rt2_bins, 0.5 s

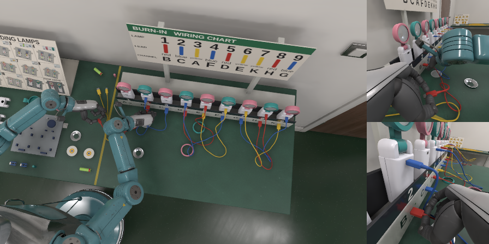R 673 -281 28, 55 6 -83, 11 -99 0, 0, tips 19 37 106, 21 51 107, 7 44 69. L 564 -100 105, -40 -46 -79, -76 65 1, 1, tips 18 -35 106, 18 -58 108, 6 -45 66. Base. Camera 349 -532 1357, 24 6 -97, 26 -97 1

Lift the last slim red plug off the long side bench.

0 132 128 128 128 128 129 255 129 134 125 129 124 125 128 128 124 128 128 128 128 128 128 255 128 128 128 128 128 128 128 128 128 128 128 128
